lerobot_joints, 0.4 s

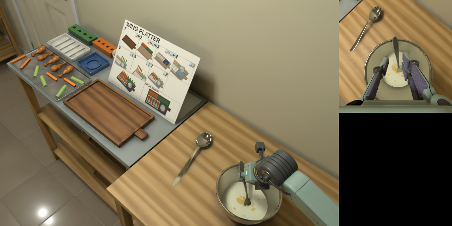R joints 39 104 -70 116 -83 78 39, 673 238 142, 30 35 -89, 69 -72 -5, 34. Torso joints 603. Base. Camera 94 56 1035, 50 45 -74, 67 -74 0
{"j1.pos": 38.8, "j2.pos": 104.2, "j3.pos": -70.4, "j4.pos": 116.0, "j5.pos": -82.9, "j6.pos": 77.5, "j7.pos": 39.1, "grip.pos": 28, "t1.pos": 603.1, "forward.pos": 0.0, "left.pos": 0.0, "turn_left.pos": 0.0}

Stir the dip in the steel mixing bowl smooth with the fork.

{"j1.pos": 42.1, "j2.pos": 102.1, "j3.pos": -71.3, "j4.pos": 121.8, "j5.pos": -86.8, "j6.pos": 74.4, "j7.pos": 40.9, "grip.pos": 28, "t1.pos": 603.1, "forward.pos": -0.1, "left.pos": 0.1, "turn_left.pos": 0.0}
